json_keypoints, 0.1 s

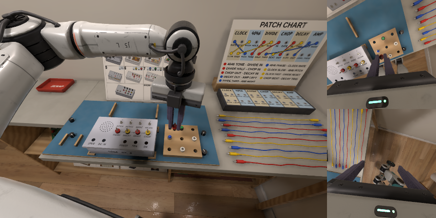R 300 -386 254, 0 0 -100, -94 -33 0, 128. L 412 67 123, 1 -1 -100, -2 -100 1, 16. Base. Camera 148 24 458, 68 21 -70, 30 -95 0
{"right": {"points": [300.3, -386.6, 374.1, 370.1, -362.1, 254.1, 230.3, -410.5, 254.1]}, "left": {"points": [411.0, 67.8, 242.8, 411.5, 48.6, 123.0, 412.3, 85.0, 122.7]}, "base": [0.0, 0.0, 0.000]}

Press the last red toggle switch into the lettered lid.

{"right": {"points": [300.3, -386.2, 374.1, 370.2, -361.8, 254.1, 230.3, -410.3, 254.1]}, "left": {"points": [391.6, 107.1, 250.5, 391.3, 96.5, 130.6, 391.8, 116.9, 130.5]}, "base": [-0.1, 0.0, 0.000]}
